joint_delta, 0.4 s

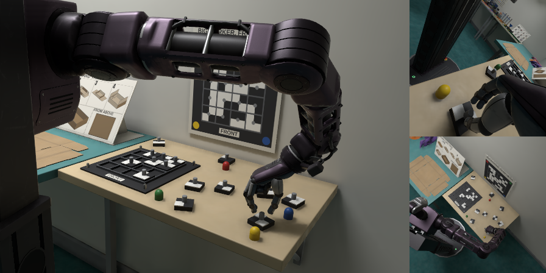R joints 62 100 -101 90 136 -67 -124, 228 -448 42, 0 0 -100, -1 100 0, 22, tips 13 22 105, 20 57 106, 5 57 105, -8 34 55, -18 33 50. Torso joints 643. Base. Camera -483 -465 404, 94 21 -28, 23 -97 6

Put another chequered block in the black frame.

R493484486485511516483489t500508498i500494498m500497498r500500498l501500498 B500500500
